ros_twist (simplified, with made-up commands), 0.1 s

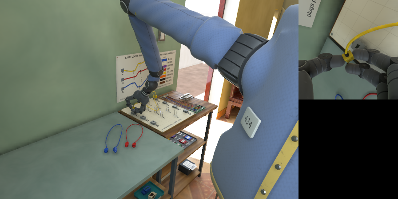R 380 -980 63, 43 -38 -82, -81 24 -54, 5, tips 0 -17 159, 15 16 160, -15 5 158. Base. Camera 399 287 684, -10 -91 -40, -100 9 5

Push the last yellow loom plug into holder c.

twist: {linear: {x: -0.008, y: -0.060, z: -0.030}, angular: {x: -0.89, y: 0.69, z: 0.47}}
gripper: {position: 0.000}
thumb: {thumb_x: 0.000, thumb_y: 0.000, thumb_z: 0.000}
index: {index_x: 0.000, index_y: 0.000, index_z: 0.000}
middle: {middle_x: 0.000, middle_y: 0.000, middle_z: 0.000}
cmd_vel: {linear: {x: 0.000, y: 0.000}, angular: {z: 0.00}}
